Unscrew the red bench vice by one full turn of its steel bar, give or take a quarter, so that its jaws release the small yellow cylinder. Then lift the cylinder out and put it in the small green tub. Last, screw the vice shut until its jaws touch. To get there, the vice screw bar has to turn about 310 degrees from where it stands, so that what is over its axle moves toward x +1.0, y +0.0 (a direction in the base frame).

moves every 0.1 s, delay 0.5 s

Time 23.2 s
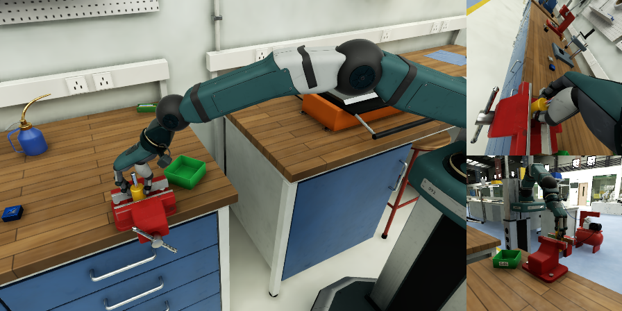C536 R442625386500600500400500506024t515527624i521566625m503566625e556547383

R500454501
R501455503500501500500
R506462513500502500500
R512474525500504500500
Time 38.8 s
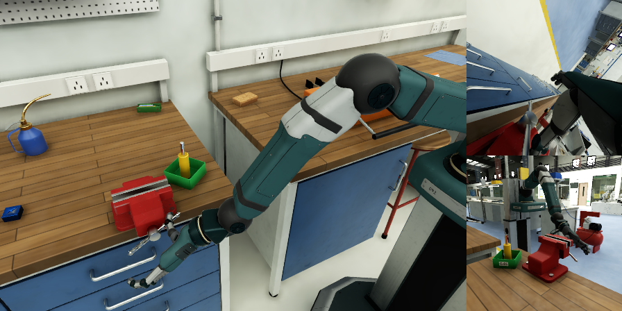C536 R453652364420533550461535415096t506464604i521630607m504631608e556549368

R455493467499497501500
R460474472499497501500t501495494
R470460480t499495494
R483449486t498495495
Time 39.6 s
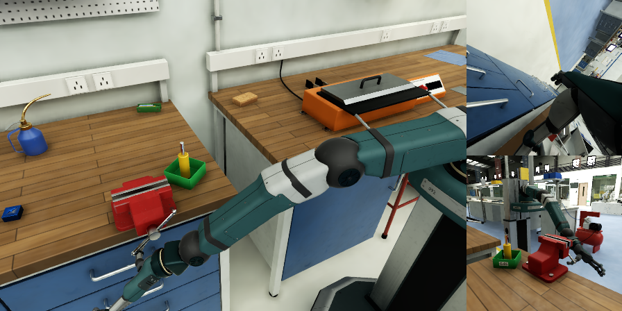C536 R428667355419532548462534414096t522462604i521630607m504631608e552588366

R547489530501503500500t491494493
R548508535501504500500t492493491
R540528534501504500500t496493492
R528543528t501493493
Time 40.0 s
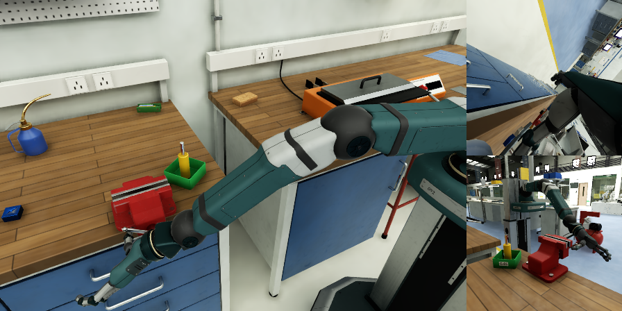C536 R429647353418532547462532413096t523463605i521630607m504631608e552570364

R513552519500503500500t505493494
R498557509t507493494
R481553497499500500500t509493494
R466544486499499501500t511493494
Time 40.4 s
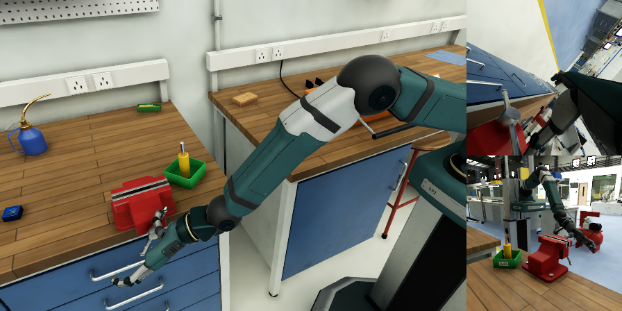C536 R447645361419531550460533414096t509464605i521630607m504631608e556549367

R456528474498498501500t512493494
R453508467498497501500t510493494
R457485468499497501500t507494494
R464468475500497501500
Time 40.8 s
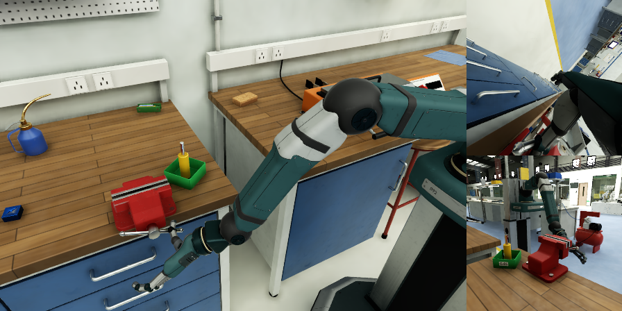C536 R451664368420530552458534416096t504464604i521630607m504631608e553560369

R475455481t500495494
R489447488
R505445498
R521448511500501500500t493495494
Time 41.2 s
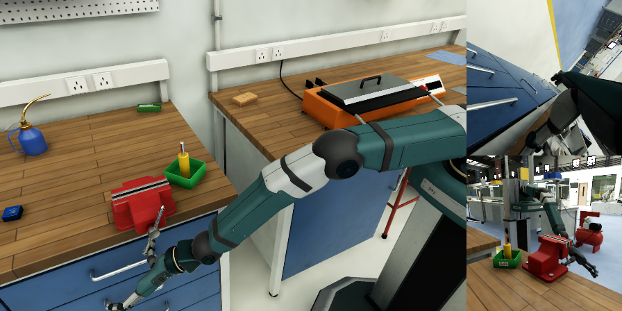C536 R432673360419530550460533415096t519462604i521630607m504631608e551584368

R536460521501502500500t492495494
R545476528501503500500
R548496531501503500500t493493492
R546516534501504500500
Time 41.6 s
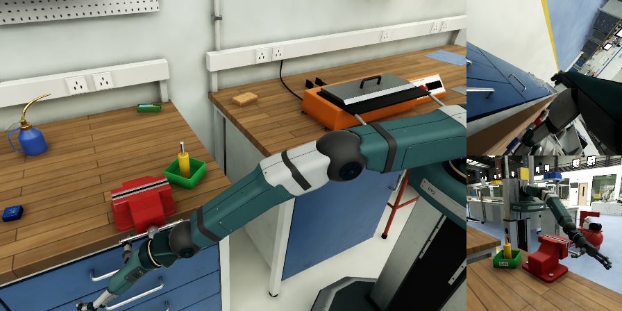C536 R424655354417530548461532413096t524462604i521630607m504631608e552583365

R536534531
R523547525500503500500t504493493
R507554515t506493493
R491556504t509493494
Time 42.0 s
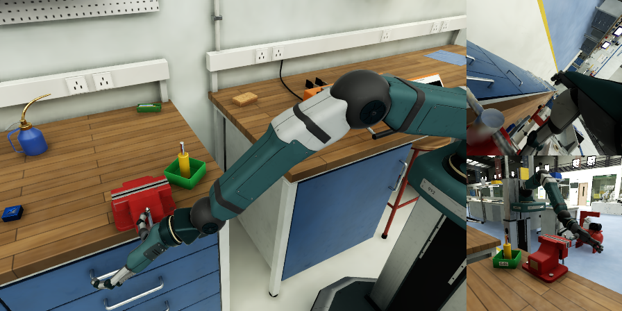C536 R439642359418529549460531414096t514464606i521630607m504631608e554555366

R475550493499500501500t510493494
R462539483498499501500t512492494
R455520472498497501500t511493493
R454498467499496501500t507493493
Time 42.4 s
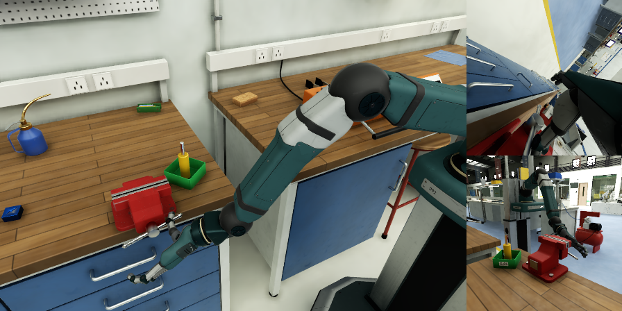C536 R451655368419528552457532416096t506464604i521630607m504631608e554553369

R460480470
R469469478t500494494
R480465485500498501500t498494494
R490466490
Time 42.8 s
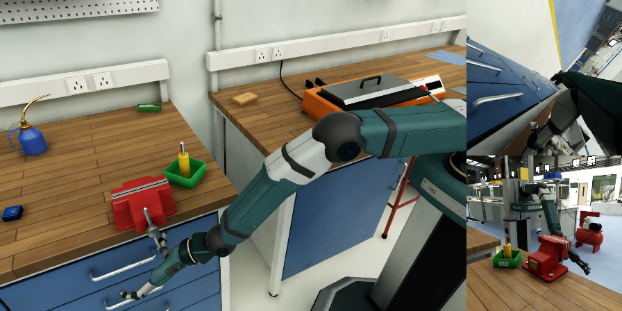C536 R439673367419528552457532416096t516462605i521630607m504631608e551576370

R497476496
R499488500t495495494
Rt494495494
Rt493495494
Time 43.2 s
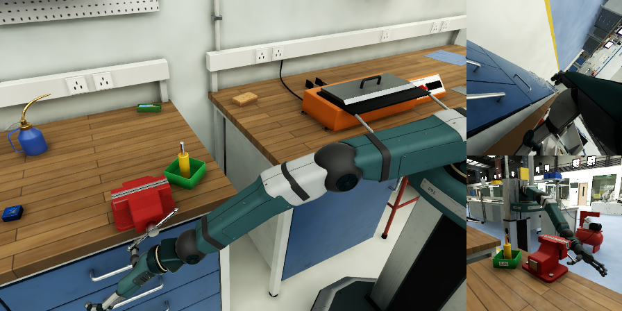C536 R425665357418528549459531414096t523462604i521630607m504631608e552592367

Rt492495494
R503499498t491495494
R509504491501498499500t490495494
R514501482502497499500t490495494
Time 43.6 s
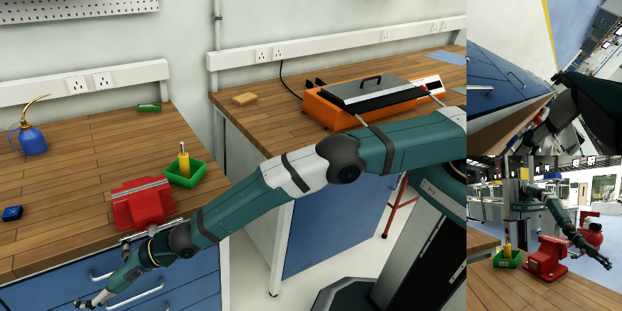C536 R423658355417527548460530413096t523462604i521630607m504631608e552586365

R516490475502496499500
R515480474501496499500t498497497
R512475477501496499500t503499500
R509474481500497499500t504500501
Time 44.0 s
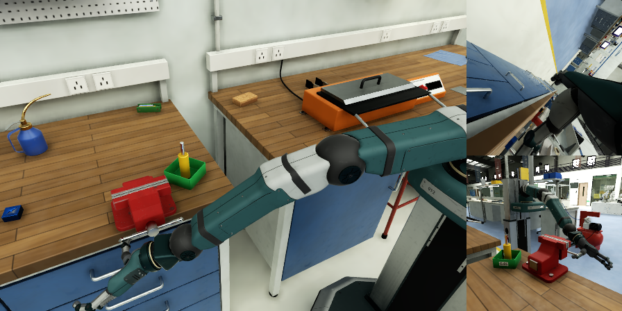C536 R424658353416527547460529413096t520462605i521630607m504631608e552586365

R506476486500498499500
R504482491t501501501
hold
R500498499500500500500
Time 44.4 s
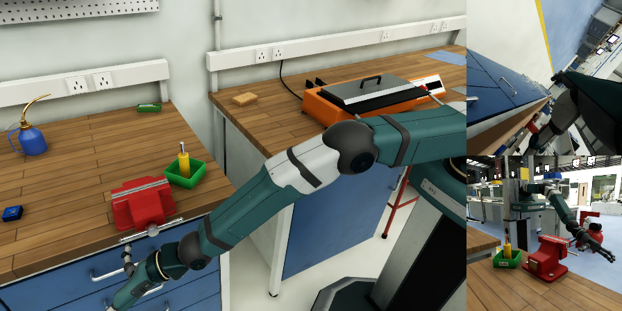C536 R430653342414527542466530411096t512463605i521630607m504631608e552575360

hold
R500500500
hold
hold
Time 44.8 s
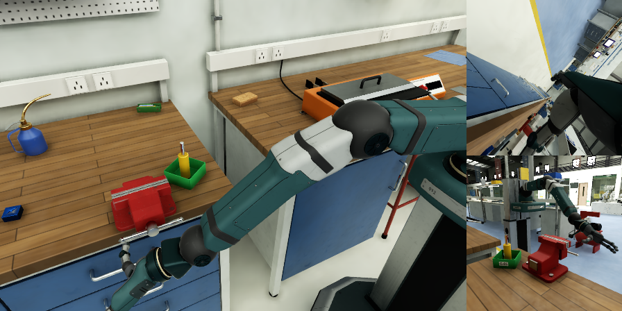C536 R433644336413528540469531410096t515463606i521630607m504631608e554564358

hold
hold
hold
hold
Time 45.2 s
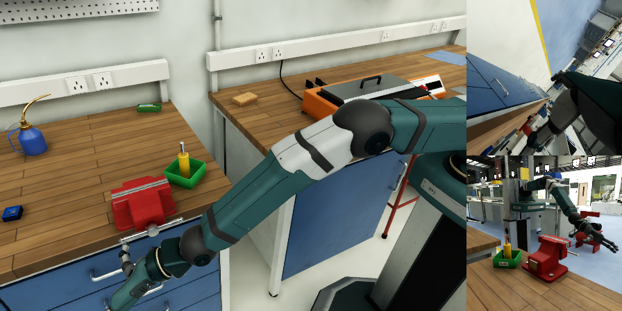C536 R432644336413528540469531410096t515464606i521630607m504631608e554564358

hold
hold
hold
hold
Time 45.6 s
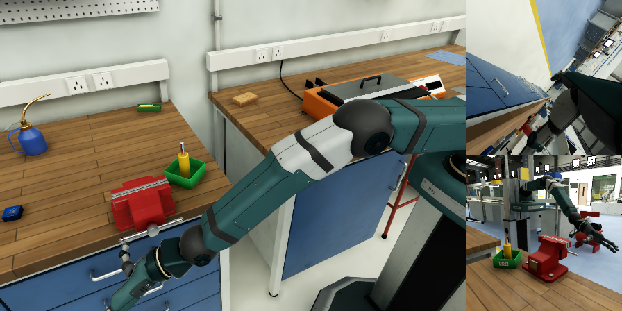C536 R432644336413528540469531410096t515464606i521630607m504631608e554564358

done
